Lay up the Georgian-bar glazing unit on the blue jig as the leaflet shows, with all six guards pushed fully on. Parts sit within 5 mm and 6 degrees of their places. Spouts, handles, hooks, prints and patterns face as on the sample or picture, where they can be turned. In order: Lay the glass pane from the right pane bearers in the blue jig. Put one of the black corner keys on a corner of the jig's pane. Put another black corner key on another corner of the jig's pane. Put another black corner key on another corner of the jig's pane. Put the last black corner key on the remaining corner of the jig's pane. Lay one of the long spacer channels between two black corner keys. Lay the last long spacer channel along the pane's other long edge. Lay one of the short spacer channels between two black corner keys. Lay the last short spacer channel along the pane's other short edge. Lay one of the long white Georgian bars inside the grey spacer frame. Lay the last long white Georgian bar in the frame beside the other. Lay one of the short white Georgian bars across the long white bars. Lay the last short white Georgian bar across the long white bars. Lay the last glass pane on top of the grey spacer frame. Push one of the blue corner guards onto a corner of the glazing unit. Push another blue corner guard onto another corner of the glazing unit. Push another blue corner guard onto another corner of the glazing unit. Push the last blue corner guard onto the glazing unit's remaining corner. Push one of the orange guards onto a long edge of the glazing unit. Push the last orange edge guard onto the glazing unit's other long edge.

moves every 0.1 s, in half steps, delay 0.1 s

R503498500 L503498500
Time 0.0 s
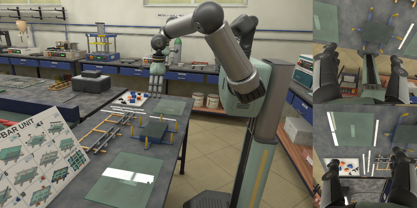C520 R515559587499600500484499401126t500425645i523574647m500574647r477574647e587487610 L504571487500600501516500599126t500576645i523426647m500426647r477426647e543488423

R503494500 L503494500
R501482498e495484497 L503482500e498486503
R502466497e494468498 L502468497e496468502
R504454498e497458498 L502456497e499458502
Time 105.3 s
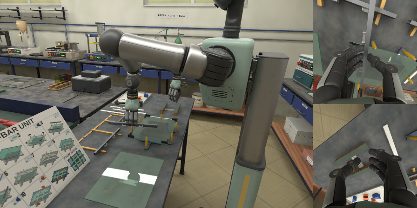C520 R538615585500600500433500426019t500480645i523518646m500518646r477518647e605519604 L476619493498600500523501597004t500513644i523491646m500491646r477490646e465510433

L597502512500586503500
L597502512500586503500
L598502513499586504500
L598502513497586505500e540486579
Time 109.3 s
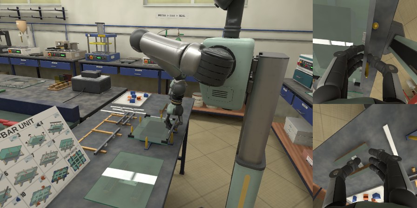C520 R538615586500600500433500426019t500480645i523518646m500518646r477518647e604519604 L526629501491600503597509477004t500513644i523492647m500491646r477490646e485511469

L500510497e489528495
Lt500479490i500515493m500512495
hold
hold
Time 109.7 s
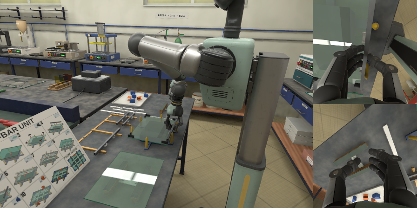C520 R538615585500600500433500426019t500480645i523518646m500518646r477518647e604519604 L526630501491600503597509477004t500513644i523492647m500491646r477490646e484514469

L500504497
L500502497
L500500497
L501498496
hold
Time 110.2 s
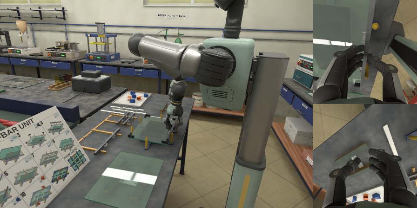C520 R538615585500600500433500426019t500480645i523518646m500518646r477518647e604519604 L526630501491600503597509477004t500513644i523492647m500491646r477490646e484514469

hold
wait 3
Lt500489496i500508497m500506498r500506498
Lt500500499i500501500m500501500r500501500
Lt500501500i500499500m500499500r500499500
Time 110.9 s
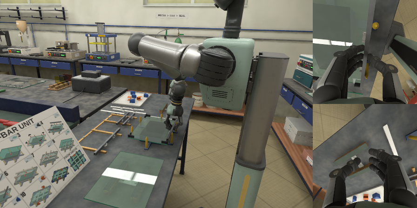C520 R538615585500600500433500426019t500480645i523518646m500518646r477518647e604519604 L526630501491600503597509477006t500514644i523491647m500490646r477490646e484514469

hold
Lt500500499i500499500m500499500r500499500
Lt500501500i500499500m500499500r500499500
Lt500503500i500496500m500496500r500496500
Lt500504500
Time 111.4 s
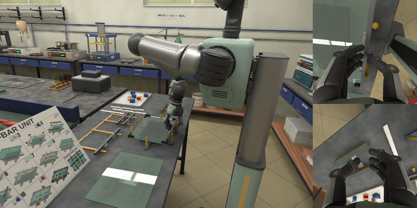C520 R538615585500600500433500426019t500480645i523518646m500518646r477518647e604519604 L526630501491600503597509477010t500516644i523489647m500489646r477488646e483514468

Lt500503500
L501498498t500501500i500496499m500497500r500498500
L501496498r500498500
L500492497i500497500m500498500
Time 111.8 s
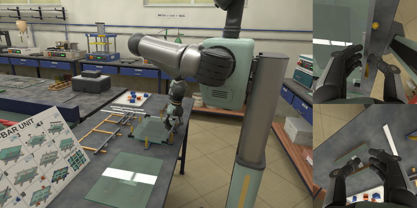C520 R538615585500600500433500426019t500480645i523518646m500518646r477518647e604519604 L526630501491600503597509477016t500519644i523485646m500485646r477485646e484514468

L501486496
L501478496
L496472485500500500500
L491468467497500500500t500500501
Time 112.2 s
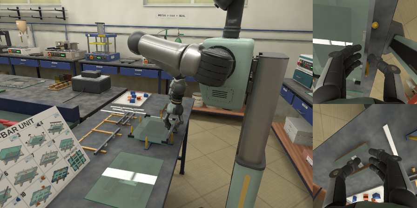C520 R538615585500600500433500426019t500480645i523518646m500518646r477518647e604519604 L526626501491600504597509477018t500518644i523483647m500483646r477483646e483511467

L486470444496502499500
L480478425496504499500
L479490419494504498500
L481500430
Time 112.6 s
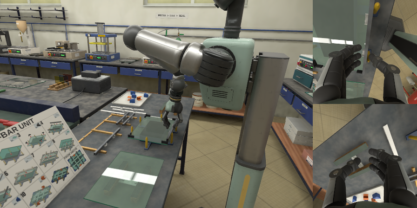C520 R538615585500600500433500426019t500480645i523518646m500518646r477518647e604519604 L523621490492600501596508475018t500519645i523483647m500483646r477483646e479507460

L489504450496502499500
L496506475
L500506490
L501502496
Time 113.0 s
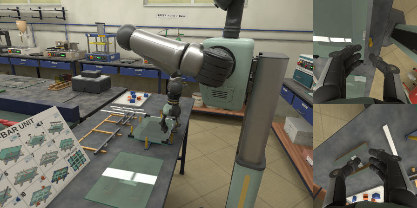C520 R538615585500600500433500426019t500480645i523518646m500518646r477518647e605519604 L520622479493600498596507473018t500519645i523483647m500483646r477483646e475507454

hold
hold
hold
hold
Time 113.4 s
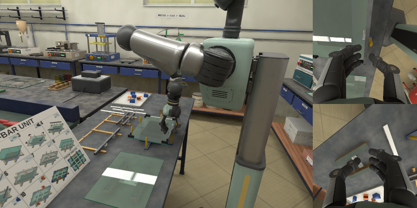C520 R538615585500600500433500426019t500480645i523518646m500518646r477518647e604519604 L520622479493600498596507473018t500519645i523483647m500483646r477483646e474507454

hold
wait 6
L502502497
L502506497
L502512497
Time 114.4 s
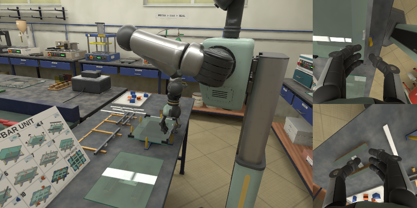C520 R538615585500600500433500426019t500480645i523518646m500518646r477518647e605519604 L520623479492600498596507473018t500519645i523483647m500483646r477483646e475507454

L502516497
L502520497
L501520496
L501514496
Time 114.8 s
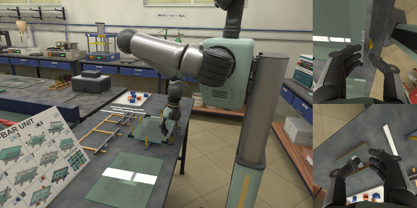C520 R538615585500600500433500426019t500480645i523518646m500518646r477518647e605519604 L520627479492600498596507473018t500519645i523483647m500483646r477483646e474511455

L501508498500498500500
L501504498
hold
hold
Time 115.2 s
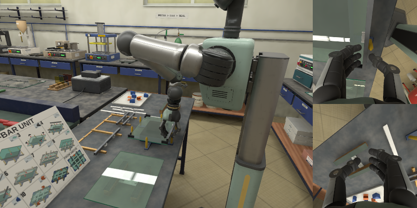C520 R538615585500600500433500426019t500480645i523518646m500518646r477518647e605519604 L520628479493600498596507474017t500518645i523483647m500483646r477483646e474512455

Lt500498500i500502500m500501500r500501500
Lt500494500i500505500m500505500r500504500
Li500505500
Lt500494500i500505500m500505500r500504500
Lt500494500i500505500m500505500r500504500
Lt500499500i500506500m500502500r500504500
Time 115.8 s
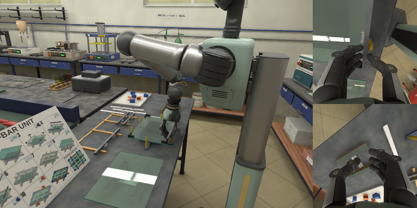C520 R538615585500600500433500426019t500480645i523518646m500518646r477518647e605519604 L520628479493600498596507474008t500513646i523488647m500488647r477488646e474512455

Lt500498499i500501499r500501500
Lt500489494i500505497m500505497r500504498
Lt500479489i500509495m500510495r500508496
Lt500474485i500514494m500513494r500512494
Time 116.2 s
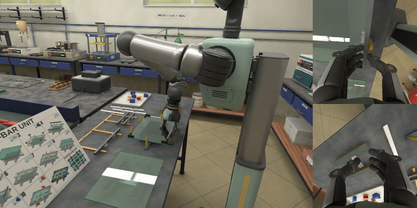C520 R538615585500600500433500426019t500480645i523518646m500518646r477518647e605519604 L520628479493600498596507474006t500512645i523489647m500489646r477489646e474512455

Lt500475487r500512495
L502502497504502501500t500476487
L501506496508502503500
L501504496506500502500
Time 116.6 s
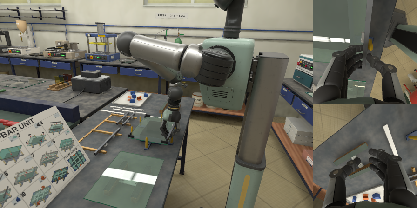C520 R538615585500600500433500426019t500480645i523518646m500518646r477518647e605519604 L520629479492600500596508474004t500511644i523489646m500489646r477489646e474513455

hold
hold
L500504497
L501506496
hold
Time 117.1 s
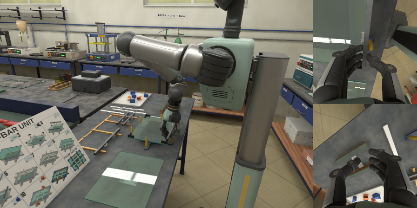C520 R538615585500600500433500426019t500480645i523518646m500518646r477518647e604519604 L520629479491600501596509474004t500511644i523489647m500489646r477489646e474513455

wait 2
L501502498
hold
L500500497
L501498496
hold
